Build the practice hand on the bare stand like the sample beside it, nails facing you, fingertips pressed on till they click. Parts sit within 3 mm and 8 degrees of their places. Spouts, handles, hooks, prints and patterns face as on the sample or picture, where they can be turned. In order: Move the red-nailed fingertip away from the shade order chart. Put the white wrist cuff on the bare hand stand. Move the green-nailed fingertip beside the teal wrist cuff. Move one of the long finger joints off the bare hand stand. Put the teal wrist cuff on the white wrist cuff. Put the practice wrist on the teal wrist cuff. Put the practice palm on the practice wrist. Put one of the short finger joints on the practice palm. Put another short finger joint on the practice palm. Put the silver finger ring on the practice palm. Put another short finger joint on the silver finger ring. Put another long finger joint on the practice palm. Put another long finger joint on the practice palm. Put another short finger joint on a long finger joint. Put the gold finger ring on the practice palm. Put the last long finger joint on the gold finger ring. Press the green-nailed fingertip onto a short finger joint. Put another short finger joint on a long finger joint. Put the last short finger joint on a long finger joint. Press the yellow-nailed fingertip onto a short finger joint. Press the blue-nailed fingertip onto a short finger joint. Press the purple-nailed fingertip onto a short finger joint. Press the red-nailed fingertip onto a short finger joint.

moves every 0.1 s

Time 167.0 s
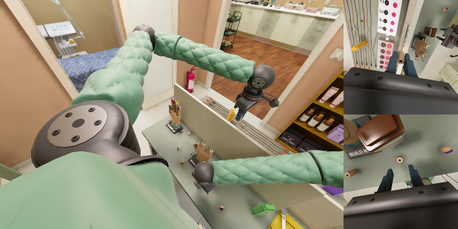C547 R540697309511599509560500420040e634574276 L577621360501600500420501440017e465551414 E553546

L445498490
L445502490
L446509490e451505493
L451520491500500501500e457506492
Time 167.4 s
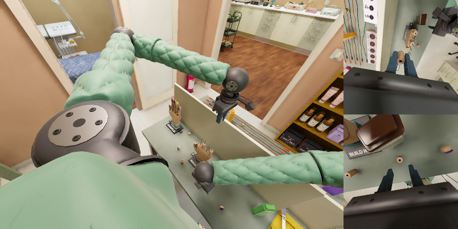C547 R540697309511599509560500420040e634574276 L557622357501600500420501440017e442552412 E553546

L461530493
L472540494
L483545496
L493538497
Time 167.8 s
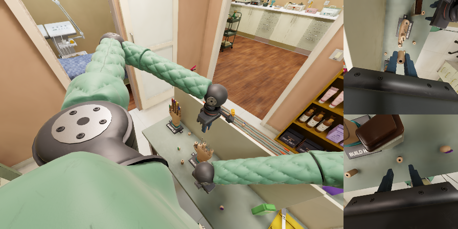C547 R541697309511599509560500420040e635574276 L542639354500600500420500440017e433558410 E553546

L498527498
L500515498
R499499498 L499505498
hold
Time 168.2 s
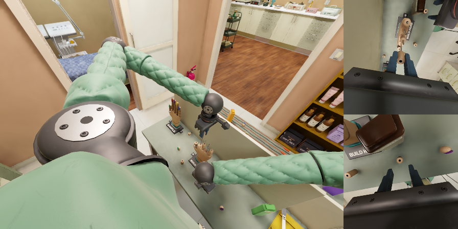C547 R540698309511599509560500420040e634574276 L541647354500600500420500440017e432561410 E553546

hold
L500498499
R502503500 L501501499
R507511504 L500504498
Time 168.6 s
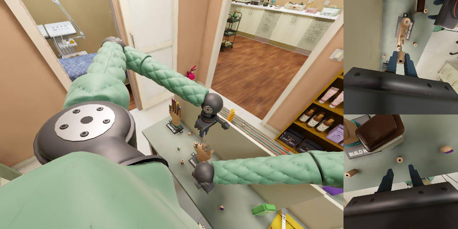C547 R541698309511599509560500420040e635574276 L541648354500600500420500440017e433561410 E553546

R509518505 L500506497
R508522504 L500507497
R504522503e499520496 L499509498e504500500
R501519501e502530488 L499512498
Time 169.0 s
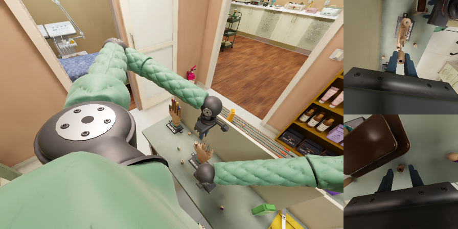C547 R544707311511599508560500420040e634580274 L540651354500600500420500440017e434562410 E553546

R500513499e504527486 L500517498
Re502514492 L500523497
L500525499
L499525499
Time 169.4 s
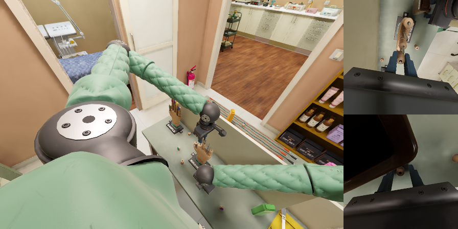C547 R544711312511599509560500420040e636587270 L540661354500600500420500440017e436565410 E553546

L499521499
L499514498
R500499498 L500506498
L500501498
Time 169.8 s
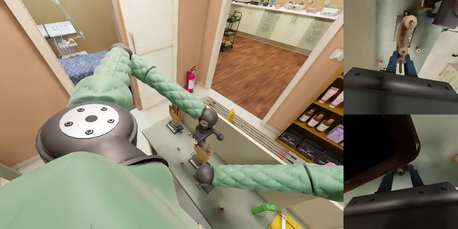C547 R544711312511599509560500420040e636587270 L540668354500600500420500440017e438568410 E553546

hold
hold
R500499499500500500460 L500499499500500500520
hold
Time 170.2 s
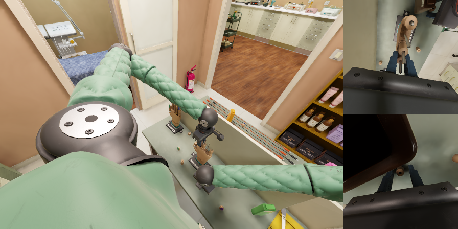C547 R544711312511599509560500420030e636587270 L540668354500600500420500440017e438568410 E553546

hold
hold
hold
hold
L500497498
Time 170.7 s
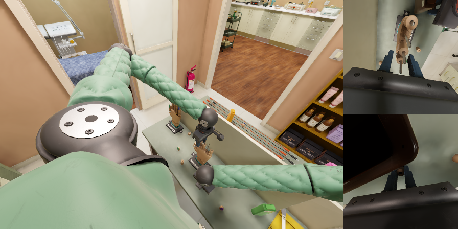C547 R544711312511599509560500420018e636587270 L540668354500600500420500440037e438568410 E553546

L500490498
R499497498 L499480498
R496491496 L499468498
R494483494 L500462499
